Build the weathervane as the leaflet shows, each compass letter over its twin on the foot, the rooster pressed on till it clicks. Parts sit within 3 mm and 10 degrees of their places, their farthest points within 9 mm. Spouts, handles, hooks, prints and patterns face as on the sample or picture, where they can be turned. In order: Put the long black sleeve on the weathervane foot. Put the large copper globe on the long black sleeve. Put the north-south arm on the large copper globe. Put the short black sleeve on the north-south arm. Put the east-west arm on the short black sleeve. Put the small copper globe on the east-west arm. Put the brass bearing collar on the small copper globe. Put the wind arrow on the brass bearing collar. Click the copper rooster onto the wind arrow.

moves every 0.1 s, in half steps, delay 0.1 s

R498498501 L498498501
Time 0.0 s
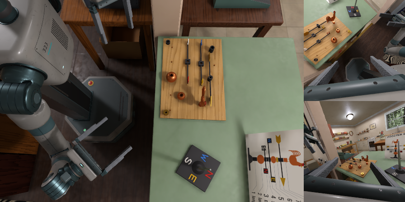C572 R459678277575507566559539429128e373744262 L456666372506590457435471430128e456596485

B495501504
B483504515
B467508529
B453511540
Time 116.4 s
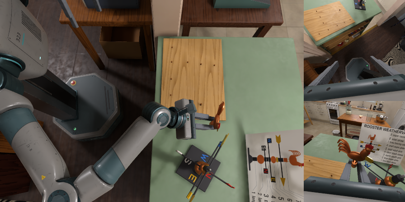C572 R548684282579561499498501400021e430646226 L423666393513590459448471420128e402595505

R493450373498530500500e472480481
R493450375500528500500
R494452387500526500500
R494458399500524500500
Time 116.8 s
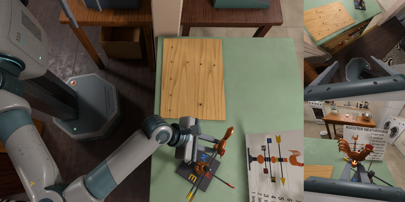C572 R547674257577561484479500402021e423642221 L423666393513590459448471420128e402595505

R496468427500518500500
R497478452498512500500
R497486476
hold
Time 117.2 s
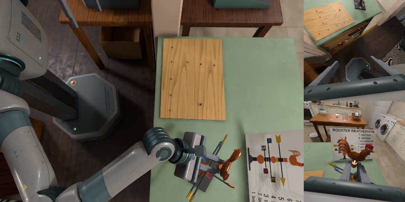C572 R547670245575562477470500405021e422641221 L423666393513590459448471420128e402595505

R496494499500502498500
R496496501
hold
hold
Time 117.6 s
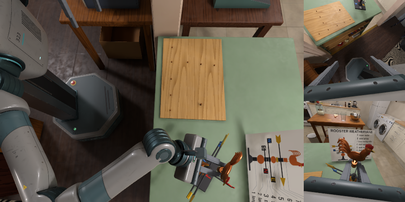C572 R547669244575561475468500405021e422641220 L423666393513590459448471420128e402595505

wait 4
R497494505
hold
hold
hold
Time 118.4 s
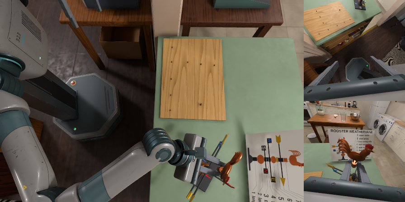C572 R547669244575561475468500405021e422641220 L423666393513590459448471420128e402595505

R486498503500498500500
R476500503502494498500
R462506502503492495500
R457512500503490493500
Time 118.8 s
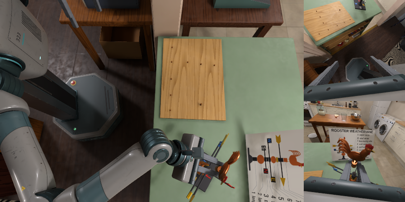C572 R544670244576561477471501404021e419642218 L423666394513590459448471420128e402595505

R465518501
R480524502
R493526504
R498526502
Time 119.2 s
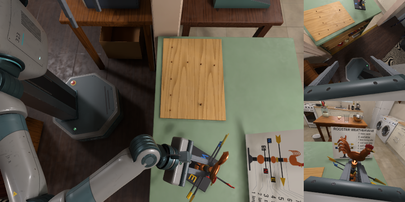C572 R540673244578559480474502404021e414643215 L423665393513590459448471420128e402595505

R498522502
R496520503
R496518503
R496514503
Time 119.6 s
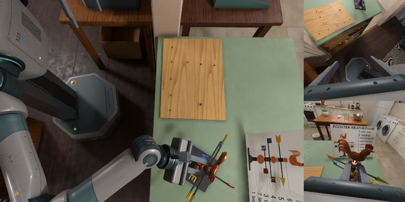C572 R540678244578559480474502404021e413645215 L423666393513590459448471420128e402595505

R496514503
R496520503
R496524503
R496530503
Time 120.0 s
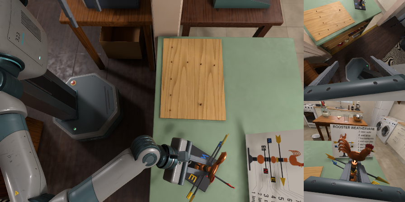C572 R540678244579558480474502404021e413645215 L423665394513590459448471420128e402595505

hold
hold
R496530503
hold
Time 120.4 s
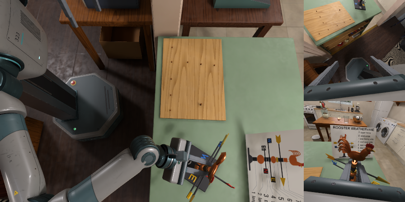C572 R540679244580556479473502404021e413646215 L423666394513590459448471420128e403595505

hold
R496518503e507496503
R496508503e507492503
R496500503e507490503
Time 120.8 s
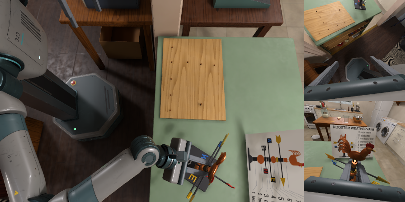C572 R540679244579557479473502404021e413645215 L423666394513590459448471420128e403595505

R496492503
R497490505
hold
hold
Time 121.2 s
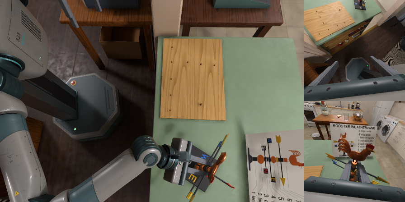C572 R540679244578559480474502404021e413644215 L424666393513590459448471420128e403595505

hold
hold
R496490503502500500515
hold
hold
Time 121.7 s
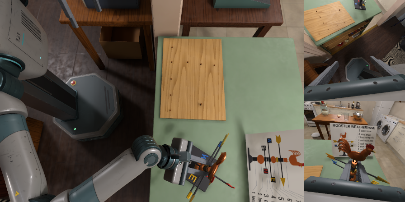C572 R540678244578559480474502404034e413644215 L423665393513590459448471420128e402595505

hold
hold
hold
R498498502
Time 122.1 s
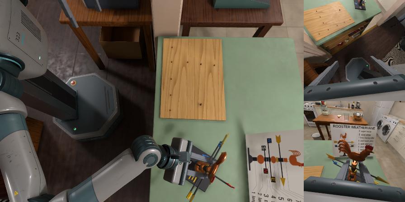C572 R540678244578560480474502404036e413644215 L423666393513590459448471420128e403595505

hold
hold
R491492504
R481484506500500498540
R463472509500500498540
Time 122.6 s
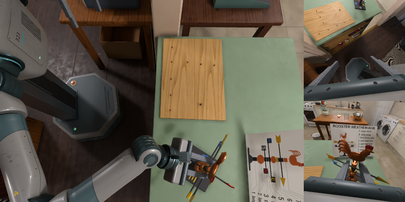C572 R540678244578560480474502404036e413644215 L423666393513590459448471420128e403595505

R445460511500500500540
R424450505500500500540
R407446496500500500533
R397448484
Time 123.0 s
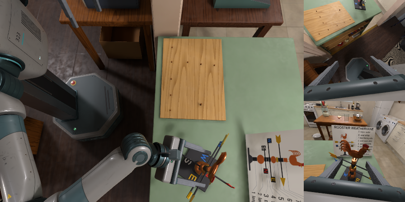C572 R532673245578559480474503404107e408643213 L423666393513590459448471420128e403595505

R395452474
R404460470
R419466473
R441474481
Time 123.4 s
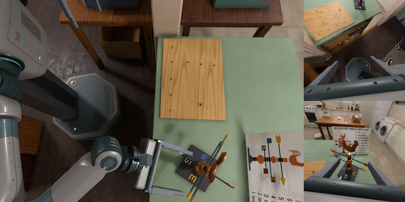C572 R515664241578559480474503404110e393642207 L423666393513590459448471420128e403595505

R459482490
R478490494
hold
hold
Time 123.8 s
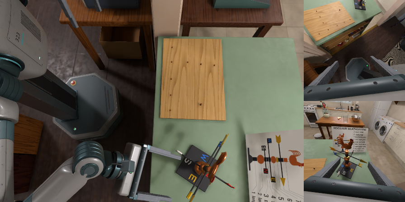C572 R507661239578559480474503404110e386642205 L423666393513590459448471420128e403595505

hold
hold
hold
hold
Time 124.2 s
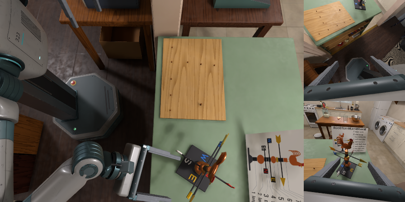C572 R506661238578559480474503404110e386642205 L423666393513590459448471420128e403595505

hold
hold
hold
hold
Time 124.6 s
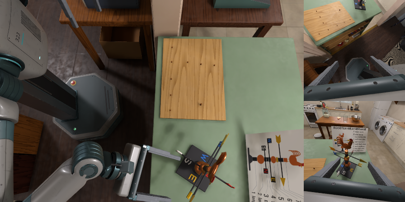C572 R506661238578559480474503404110e386642205 L423666393513590459448471420128e403595505

done
